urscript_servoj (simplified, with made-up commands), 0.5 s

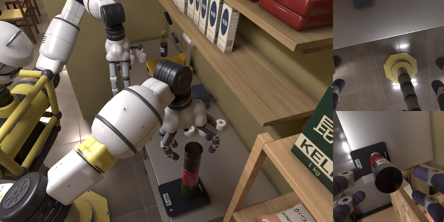R joints 118 12 -91 62 -77 97 -139, 838 -76 385, 23 5 -97, 96 17 24, 110, tips 29 -68 234, 29 68 234, -29 68 234, -29 -68 234. L joints -23 134 57 114 -44 92 -22, 472 322 370, 0 0 -100, 20 -98 0, 202, tips 29 117 235, 29 -117 235, -29 -117 235, -29 117 235. Torso joints 553. Camera 801 -651 1123, -8 71 -70, 99 11 0
right: servoj([2.0668, 0.2154, -1.5837, 1.0881, -1.3364, 1.6894, -2.4230])
right: rq_move(116)
right: set_thumb([0.029, -0.068, 0.234])
right: set_index([0.029, 0.068, 0.234])
right: set_middle([-0.029, 0.068, 0.234])
right: set_ring([-0.029, -0.068, 0.234])
left: servoj([-0.4098, 2.3451, 1.0021, 1.9953, -0.7626, 1.6142, -0.3859])
left: rq_move(0)
left: set_thumb([0.029, 0.117, 0.235])
left: set_index([0.029, -0.117, 0.235])
left: set_middle([-0.029, -0.117, 0.235])
left: set_ring([-0.029, 0.117, 0.235])
set_torso([0.553])

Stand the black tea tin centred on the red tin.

right: servoj([2.1341, 0.3319, -1.5431, 1.2243, -1.2979, 1.7643, -2.3830])
right: rq_move(115)
right: set_thumb([0.030, -0.068, 0.234])
right: set_middle([-0.029, 0.069, 0.234])
left: servoj([-0.4098, 2.3437, 1.0018, 1.9955, -0.7630, 1.6138, -0.3863])
